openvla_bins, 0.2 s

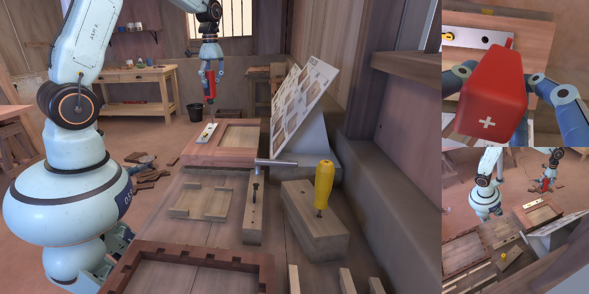R -33 -261 972, 5 91 42, 57 -37 74, 26, tips 0 -47 146, 10 3 147, 2 5 143. Base. Camera 417, -6 -91 -42

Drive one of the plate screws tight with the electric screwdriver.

127 125 127 128 121 123 62 128 128 128 128 128 128 128 128 128 128 128 128
